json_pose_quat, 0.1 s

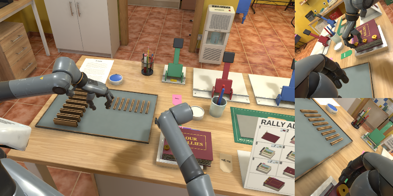R 664 -84 91, -1 -1 -100, 82 57 -2, 29, tips 17 24 123, 26 70 124, 6 69 125, -13 40 66. L 515 172 225, 1 1 -100, -76 65 0, 37, tips 16 -20 123, 26 -74 125, 6 -73 124, -13 -40 66. Base. Camera 12 -329 870, 66 37 -65, 50 -86 3
{"right": {"position": [0.664, -0.084, 0.091], "rotation": [0.002, -0.462, -0.887, 0.009], "gripper": 0.029, "thumb": [0.017, 0.024, 0.123], "index": [0.026, 0.070, 0.124], "middle": [0.006, 0.069, 0.125], "ring": [-0.013, 0.040, 0.066]}, "left": {"position": [0.515, 0.172, 0.225], "rotation": [0.005, -0.419, 0.908, 0.003], "gripper": 0.037, "thumb": [0.016, -0.020, 0.123], "index": [0.026, -0.074, 0.125], "middle": [0.006, -0.073, 0.124], "ring": [-0.013, -0.040, 0.066]}, "base": [0.000, 0.000, 0.000]}

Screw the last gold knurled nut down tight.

{"right": {"position": [0.665, -0.086, 0.092], "rotation": [0.004, -0.246, -0.969, 0.005], "gripper": 0.021, "thumb": [0.017, 0.028, 0.123], "index": [0.026, 0.066, 0.124], "middle": [0.006, 0.064, 0.125]}, "left": {"position": [0.515, 0.173, 0.225], "thumb": [0.017, -0.020, 0.123], "index": [0.026, -0.073, 0.125], "middle": [0.006, -0.073, 0.125], "ring": [-0.013, -0.041, 0.066]}}
